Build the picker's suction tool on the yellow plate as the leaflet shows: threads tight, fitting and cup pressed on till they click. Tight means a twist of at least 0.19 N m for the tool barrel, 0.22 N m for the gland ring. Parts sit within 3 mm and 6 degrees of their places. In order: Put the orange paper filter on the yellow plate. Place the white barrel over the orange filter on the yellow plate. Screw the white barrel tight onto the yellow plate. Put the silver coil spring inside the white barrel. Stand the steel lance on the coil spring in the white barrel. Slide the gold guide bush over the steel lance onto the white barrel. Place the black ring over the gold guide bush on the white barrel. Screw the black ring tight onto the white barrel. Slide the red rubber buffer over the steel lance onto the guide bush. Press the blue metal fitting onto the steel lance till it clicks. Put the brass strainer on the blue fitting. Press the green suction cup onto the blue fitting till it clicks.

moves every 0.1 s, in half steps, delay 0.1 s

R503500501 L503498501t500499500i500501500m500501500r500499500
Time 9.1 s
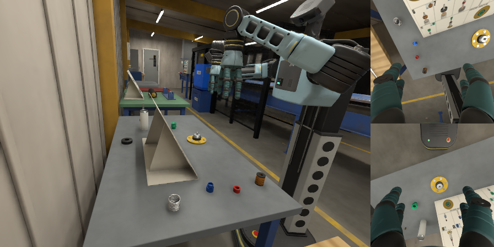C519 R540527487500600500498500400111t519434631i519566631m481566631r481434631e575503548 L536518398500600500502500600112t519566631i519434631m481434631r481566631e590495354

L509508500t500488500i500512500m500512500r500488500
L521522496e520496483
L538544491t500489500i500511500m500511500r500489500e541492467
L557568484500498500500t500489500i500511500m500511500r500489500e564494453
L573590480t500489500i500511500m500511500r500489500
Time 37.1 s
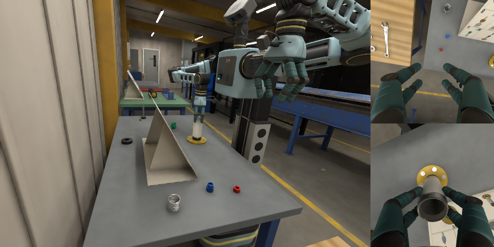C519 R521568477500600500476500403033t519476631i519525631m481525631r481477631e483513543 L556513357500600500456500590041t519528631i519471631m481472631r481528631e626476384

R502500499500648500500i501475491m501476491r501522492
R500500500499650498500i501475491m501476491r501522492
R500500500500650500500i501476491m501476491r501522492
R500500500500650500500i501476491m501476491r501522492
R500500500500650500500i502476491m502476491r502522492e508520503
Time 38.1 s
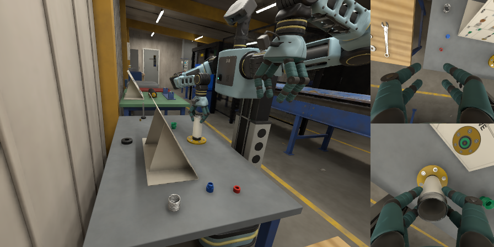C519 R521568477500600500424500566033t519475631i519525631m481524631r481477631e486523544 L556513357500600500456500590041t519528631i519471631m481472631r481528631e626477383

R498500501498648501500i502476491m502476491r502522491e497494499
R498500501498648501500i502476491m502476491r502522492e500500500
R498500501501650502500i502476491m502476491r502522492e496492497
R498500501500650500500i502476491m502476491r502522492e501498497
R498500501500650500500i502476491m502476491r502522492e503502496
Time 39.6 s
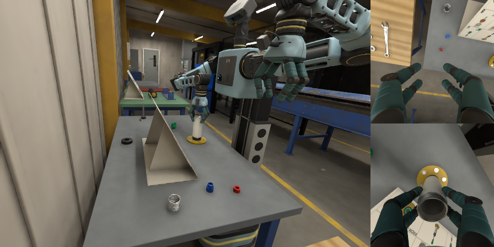C519 R521568476500600500584500446033t519475631i519525631m481524631r481477631e488526544 L556513357500600500456500590041t519528631i519471631m481472631r481528631e626477383

Ri502476491m502476491r502522492
Ri502476491m502476491r502522492
Ri502476491m502476491r502522492
Ri502476491m502476491r502522492
Rt499511497i501483494m501483494r501516495
Rt500503499i500495499m500495499r500505499
R501500502500498500500t500499500i500501500m500501500r500499500
R501500502500494500500t500497500i500503500m500503500r500497500
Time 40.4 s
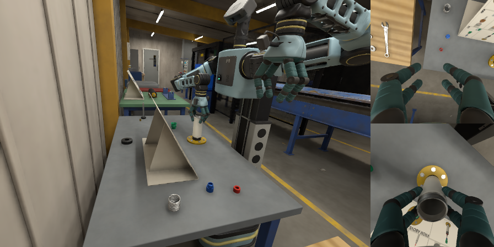C519 R521568476500600500579500439036t519474631i519526631m481525631r481475631e488526544 L556513357500600500456500590041t519528631i519471631m481472631r481528631e626477383

R502500504500482500500t500495500i500505500m500505500r500494500
R502500504500442500500t500492500i500508500m500508500r500492500
R501500502500398500500r500492500
R501498502500366500500t500497500i500503500m500504500r500496500
R501498502500350500500
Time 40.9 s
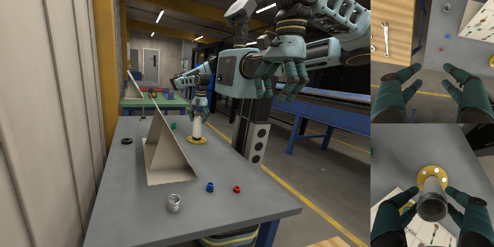C519 R521568476500600500598500479051t519466631i519534631m481533631r481467631e486523544 L556513356500600500456500590041t519528631i519471631m481472631r481528631e626477383

R501498502500346500500
R502500504500344500500
R501500502500342500500
R501498502500342500500
R501498502500342500500
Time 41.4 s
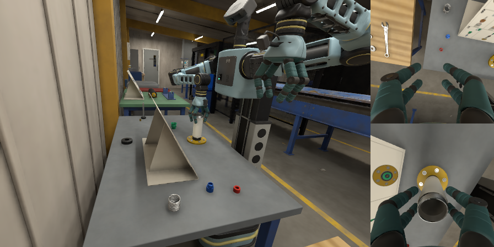C519 R521568476500600500566500575051t519466631i519534631m481533631r481467631e483514542 L556513356500600500456500590041t519528631i519471631m481472631r481528631e626477383

R501498502500342500500
R502500504500342500500
R502500504499342498500
R502500504500342500500
R501498502500342500500
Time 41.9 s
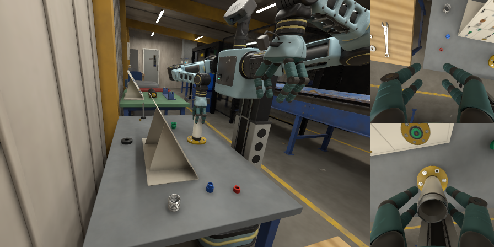C519 R521568476500600500464500593051t519466631i519533631m481533631r481467631e481507541 L556513356500600500456500590041t519528631i519471631m481472631r481528631e626477383

R501498502500344500500
R501498502500344500500
R501500502500342500500
R499498503500342500500
R501500502502342499500
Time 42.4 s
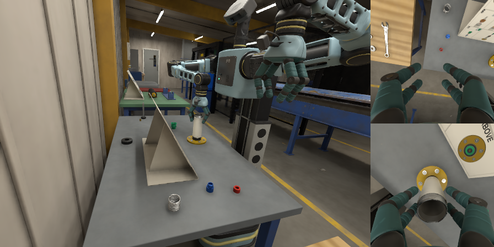C519 R521568476500600500401500513050t519467631i519533631m481533631r481467631e480501540 L556513356500600500456500590041t519528631i519471631m481472631r481528631e626477383

R501498502502342499500
R501500502500342500500
R501500502500342500500
R502500504500342500500
R501498502502342499500
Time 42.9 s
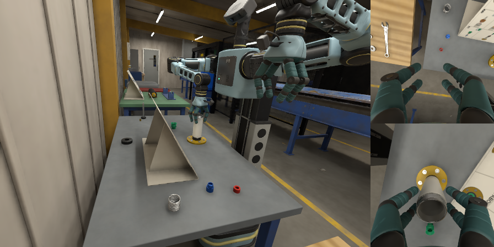C519 R521568476500600500442500418050t519467631i519533631m481533631r481467631e480496538 L556513356500600500456500590041t519528631i519471631m481472631r481528631e626477383

R501498502502342499500
R501498502502354499500
R501500502500396500500
R501500502500442500500
hold
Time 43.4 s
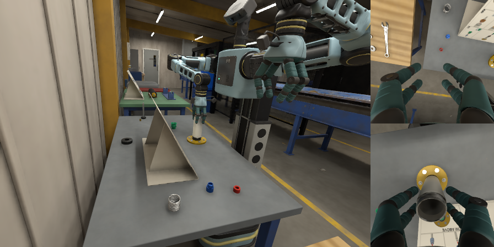C519 R521568476500600500524500403050t519467631i519533631m481533631r481467631e480492537 L556513356500600500456500590041t519528631i519471631m481472631r481528631e626477383

R502500504500492500500
hold
hold
R501498502t500507500i500493500m500493500r500507500
Rt500512500i500488500m500488500r500512500
Rt500512500i500488500r500512500
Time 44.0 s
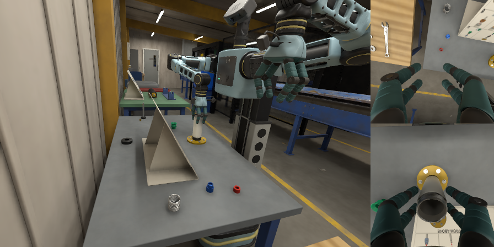C519 R521568476500600500527500404045t519470631i519531631m481531631r481469631e480492537 L556513356500600500456500590041t519528631i519471631m481472631r481528631e626477383

R501500502500502500500t500509500i500488500m500488500r500512500
R501500502t499503499i500495499m500497499r500504499
R501500502500510500500t499509497i500486496m500487496r500513496
R501500502500548500500t500515494i500477491m500478491r500522491
R501500502498592501500t500518494i500475490m500476491r500525490
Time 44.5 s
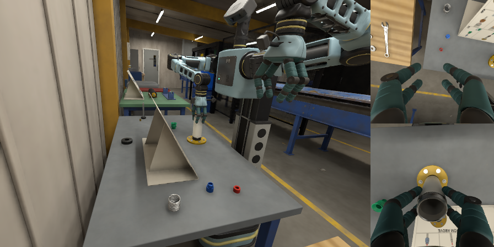C519 R521568476500600500524500403034t519474631i519525632m481525631r481475631e480492537 L556513356500600500456500590041t519528631i519471631m481472631r481528631e626477383

R501500502498628501500
R501498502498646501500t499516495
R501498502500652500500
R501500502500656500500
R501500502500656500500
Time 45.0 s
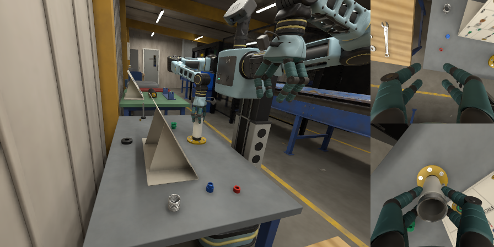C519 R521568477500600500441500420033t519475631i519525631m481524631r481476631e480497538 L556513357500600500456500590041t519528631i519471631m481472631r481528631e626477383

R501500502498658501500
R501498502498658501500
R500498500498658501500
R500500500500658500500
R500500500500658500500
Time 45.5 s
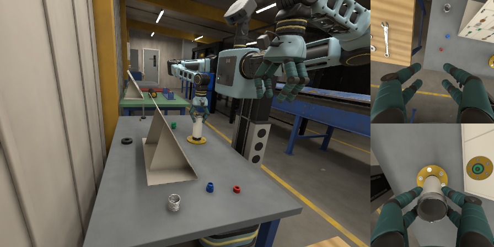C519 R521569477500600500401500514033t519475631i519525631m481524631r481476631e480502540 L556513357500600500456500590041t519528631i519471631m481472631r481528631e626477383

R500500500500658500500
R500498500501658502500
R500500500501656502500
R500500500499656503500
R500500500498658501500
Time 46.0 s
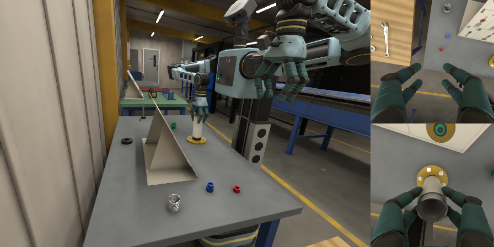C519 R521569477500600500465500594033t519476631i519525631m481524631r481476631e481509541 L556513356500600500456500590041t519528631i519471631m481472631r481528631e626477383

R498500501498658501500
R498500501500658500500
R499498503500658500500
R499498503500658500500e513532502
R499500503501658502500
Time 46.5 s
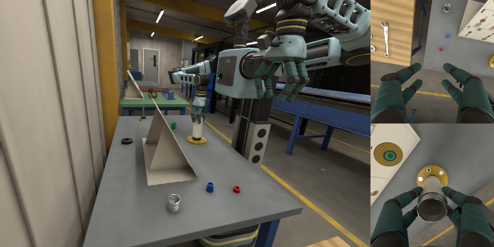C519 R521569476500600500566500575033t519476631i519525631m481524631r481476631e483516543 L556513356500600500456500590041t519528631i519471631m481472631r481528631e626477383

R501500502501656502500
R501500502500656500500
R501500502500656500500
R501498502500650500500
R501498502500610500500
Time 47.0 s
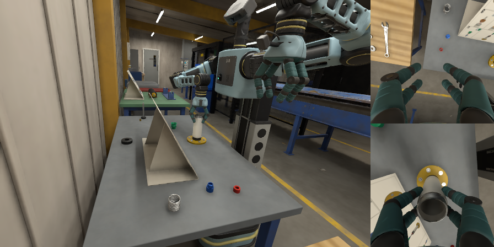C519 R521569476500600500598500478033t519476631i519525631m481524631r481476631e487524544 L556513357500600500456500590041t519528631i519471631m481472631r481528631e626476383

R501498502500564500500
hold
Rt500513496i500479492m500480493r500519493
Rt500510497i500482494m500484495r500516495
hold
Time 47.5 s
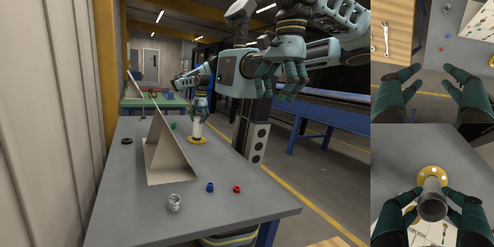C519 R521569476500600500582500443033t519476631i519525631m481524631r481476631e488526544 L556513356500600500456500590041t519528631i519471631m481472631r481528631e626477383

Rt500508498i500486496m500488496r500512496
Rt500503499i500495499m500496499r500504499
R501498502500498500500t500499500i500501500m500501500r500499500
R501498502500494500500t500497500i500503500m500503500r500497500
R501500502500484500500t500495500i500505500m500505500r500495500
R502500504500446500500t499492500i500507500m500508500r500492500
R502500504500404500500
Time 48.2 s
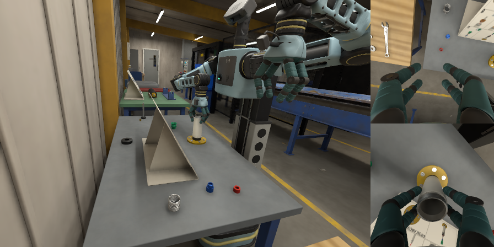C519 R521569476500600500585500448041t520471631i519529631m481528631r481472631e488525544 L556513356500600500456500590041t519528631i519471631m481472631r481528631e626476383

R501498502500370500500t499497500i500503500m500504500r500496500
R501500502500354500500
R501498502500348500500
R502500504500344500500
R502498504500344500500
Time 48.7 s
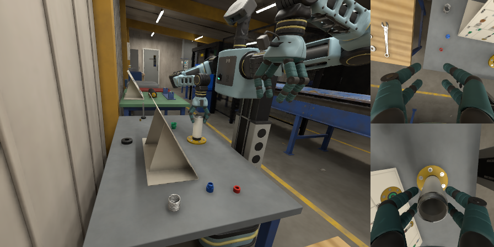C519 R521569476500600500594500533050t518467631i519533631m481533631r481467631e484518543 L556513356500600500456500590041t519528631i519471631m481472631r481528631e626477383

R501498502500344500500
R501498502500344500500
R501500502500344500500
R501500502499344498500
R501500502499344498500
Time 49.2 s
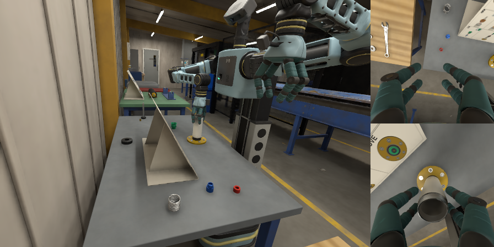C519 R521569476500600500516500599050t518467631i519533631m481533631r481467631e482510541 L556513356500600500456500590041t519528631i519471631m481472631r481528631e626477384

R502498504500344500500
R502498504500344500500
R501498502500344500500
R501498502500344500500
R501500502500344500500
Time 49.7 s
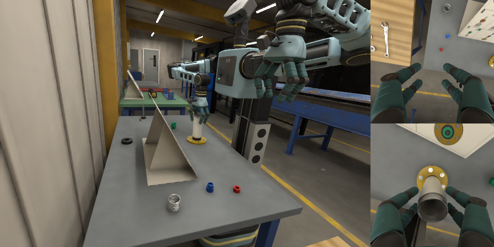C519 R521569476500600500421500561050t518467631i519533631m481533631r481467631e480503540 L556513356500600500456500590041t519528631i519471631m481472631r481528631e626477384

R499500503500344500500
R502500504500344500500
R501498502500344500500
R501498502502344499500
R501498502502344499500
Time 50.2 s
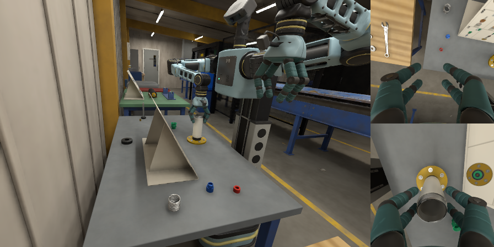C519 R521569476499600500408499460050t518467631i519533631m481533631r481467631e480498539 L556513356500600500456500590041t519528631i519471631m481472631r481528631e626477384

R501500502502344499500
R501500502500344500500
R501500502499344498500
R501498502500352500500
R502498504500392500500
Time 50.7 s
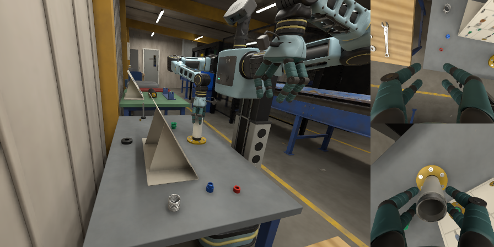C519 R521569476500600500490500400050t518467631i519533631m481533631r481467631e480493537 L556513356500600500456500590041t519528631i519471631m481472631r481528631e626477384

R502500504500438500500
hold
R501500502
hold
hold
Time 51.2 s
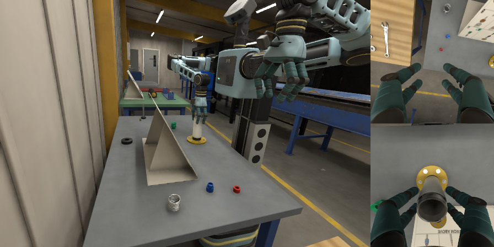C519 R521569476500600500527500404050t518467631i519533631m481533631r481467631e480492537 L556513356500600500456500590041t519528631i519471631m481472631r481528631e626477384

hold
Rt500506500i500494500m500494500r500506500
Rt500512500i500488500m500488500r500512500
Rt500512500i500488500m500488500r500512500
R501498502500502500500t500505501i500487500m500488500r500512500
Rt500503499i500494498m500496499r500504499
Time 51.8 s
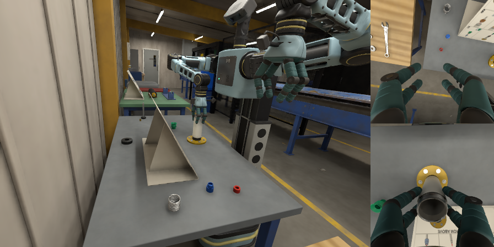C519 R521569476500600500527500404037t519474632i519527632m481525632r481474632e480492537 L556513357500600500456500590041t519528631i519471631m481472631r481528631e626477384

R501500502500510500500t500509497i500485495m500487496r500513496
R501500502500548500500t500513496i500481493m500483494r500518494
R501500502500592500500r500518494
R501500502500628500500
R501498502500646500500t500513496i500480493m500482494r500519493
